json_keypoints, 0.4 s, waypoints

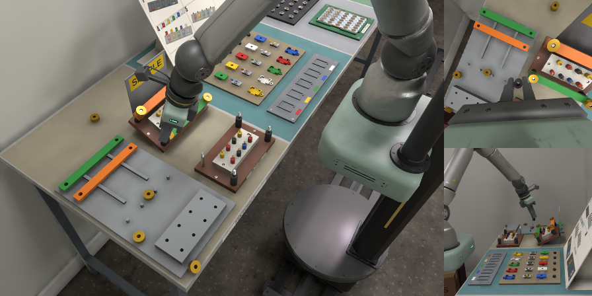R 436 426 120, 31 18 -93, 49 -87 -1, 17. Base. Camera 18 841 755, 34 -54 -77, -84 -55 2
{"arm": {"points": [399.0, 404.4, 231.7, 426.9, 442.4, 119.7, 445.2, 409.9, 119.5]}, "base": [0.0, 0.0, 0.000]}

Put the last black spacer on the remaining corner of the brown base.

{"arm": {"points": [322.7, 375.0, 228.8, 350.6, 409.1, 116.0, 367.0, 380.2, 116.2]}, "base": [0.0, 0.5, 0.000]}
